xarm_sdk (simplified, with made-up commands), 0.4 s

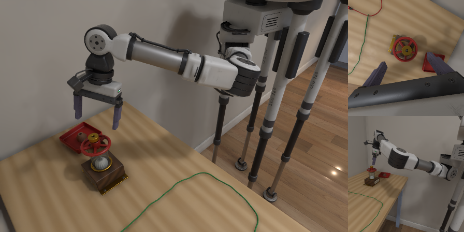R 831 119 1085, 28 4 -96, 74 -65 18, 101. Base. Camera 876 679 1502, -36 -69 -62, -88 47 -2
arm.set_servo_cartesian([831.0, 119.5, 1085.3, 169.1, -12.0, 51.1])
arm.set_gripper_position(780)
base.move(0.0, 0.0, 0.0)

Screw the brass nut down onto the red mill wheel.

arm.set_servo_cartesian([803.3, 112.5, 1103.8, 169.6, -30.2, 26.6])
arm.set_gripper_position(850)
base.move(0.1, 0.0, 0.0)
